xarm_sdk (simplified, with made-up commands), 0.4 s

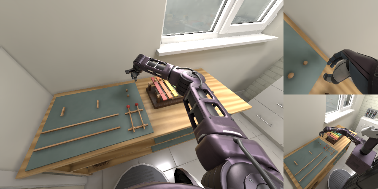R 673 -91 123, -1 0 -100, 99 15 -1, 26, tips 13 20 104, 20 58 105, 6 59 105, -8 34 55, -18 32 50. Base. Head -13 47. Camera 129 -20 551, 66 -15 -74, -22 -97 0
arm.set_servo_cartesian([672.6, -91.0, 123.2, -179.4, -0.1, 98.4])
arm.set_gripper_position(270)
arm.move_thumb(12.7, 20.1, 104.0)
arm.move_index(20.1, 58.1, 104.7)
arm.move_middle(5.7, 58.6, 105.1)
arm.move_ring(-8.4, 33.9, 55.2)
arm.move_little(-17.9, 32.5, 49.6)
base.move(0.0, 0.0, 0.0)
head.move(-12.9, 47.2)

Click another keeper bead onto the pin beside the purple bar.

arm.set_servo_cartesian([681.0, -24.9, 76.4, -179.8, -0.4, 108.0])
arm.set_gripper_position(272)
arm.move_thumb(13.0, 20.8, 104.1)
arm.move_index(20.2, 58.7, 104.8)
arm.move_middle(5.7, 59.3, 105.2)
arm.move_ring(-8.5, 33.9, 55.3)
arm.move_little(-17.5, 32.7, 49.1)
base.move(0.1, 0.0, 0.0)
